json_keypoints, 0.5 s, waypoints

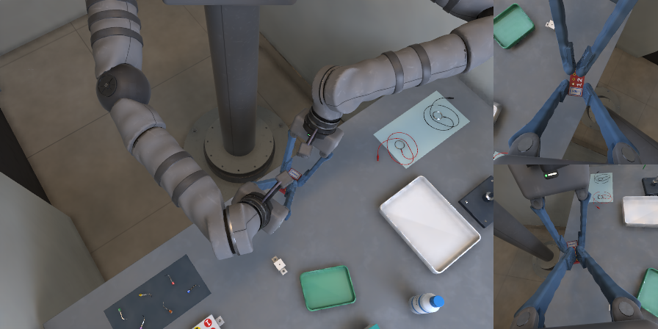R 502 133 915, -58 46 -67, 63 78 -1, 1. L 461 154 880, 31 -24 -92, -61 -79 0, 28. Camera 804 51 1714, -40 -1 -92, -1 100 -1
{"right": {"points": [572.0, 77.8, 995.0, 495.4, 125.4, 915.2, 508.4, 141.6, 915.1]}, "left": {"points": [424.1, 182.8, 990.7, 446.7, 134.7, 880.4, 476.0, 173.1, 880.2]}}

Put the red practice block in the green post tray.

{"right": {"points": [568.5, 80.0, 987.3, 491.4, 127.5, 907.7, 504.9, 144.3, 907.6]}, "left": {"points": [424.0, 182.7, 990.8, 454.8, 145.3, 880.5, 467.9, 162.4, 880.4]}}
